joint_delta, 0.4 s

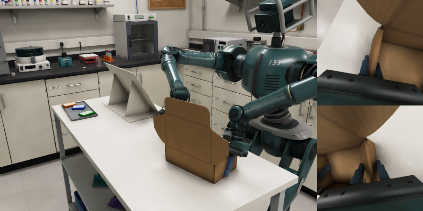R joints 103 31 -118 100 -90 48 -121, 505 -79 47, 24 26 -93, 20 -96 -22, 35. L joints 106 28 -127 112 -115 60 -79, 475 129 18, 40 6 -92, 14 -99 0, 9. Torso joints 378. Base. Camera 1143 685 555, -55 -77 -32, -81 59 -3

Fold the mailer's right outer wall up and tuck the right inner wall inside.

R521442452542336541702489 L496497498498496501504493 B500500500
